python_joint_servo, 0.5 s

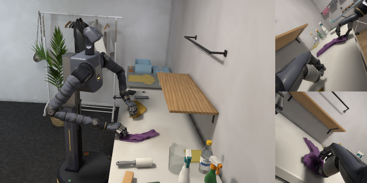R joints -39 15 -4 117 -29 -2 37, 376 -225 136, 62 11 -78, 77 14 63, 24, tips 15 29 124, 21 66 125, 4 68 125, -13 67 122, -28 69 109. L joints 31 56 -84 120 -22 -24 71, 381 57 158, 27 -29 -92, -62 68 -39, 0, tips 12 -43 122, 22 -49 125, 3 -51 126, -13 -51 122, -27 -53 109. Torso joints 751. Base. Camera 683 -1699 1042, -14 93 -35, 98 17 6
right.servo_j([-0.677, 0.270, -0.078, 2.048, -0.504, -0.032, 0.644])
right.gripper.move(0.024)
right.move_thumb(0.015, 0.029, 0.124)
right.move_index(0.021, 0.066, 0.125)
right.move_middle(0.004, 0.068, 0.125)
right.move_ring(-0.013, 0.067, 0.122)
right.move_little(-0.028, 0.069, 0.109)
left.servo_j([0.534, 0.972, -1.465, 2.102, -0.390, -0.421, 1.238])
left.gripper.move(0.000)
left.move_thumb(0.012, -0.043, 0.122)
left.move_index(0.022, -0.049, 0.125)
left.move_middle(0.003, -0.051, 0.126)
left.move_ring(-0.013, -0.051, 0.122)
left.move_little(-0.027, -0.053, 0.109)
torso.move(0.751)
base.move(0.000, 0.000, 0.000)

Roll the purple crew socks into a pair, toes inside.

right.servo_j([-0.700, 0.151, -0.001, 1.971, -0.522, 0.181, 0.595])
right.gripper.move(0.013)
right.move_thumb(0.015, 0.033, 0.125)
right.move_index(0.021, 0.059, 0.125)
right.move_middle(0.004, 0.061, 0.126)
right.move_ring(-0.013, 0.060, 0.122)
right.move_little(-0.027, 0.062, 0.109)
left.move_thumb(0.011, -0.042, 0.122)
left.move_index(0.022, -0.048, 0.125)
left.move_middle(0.004, -0.049, 0.125)
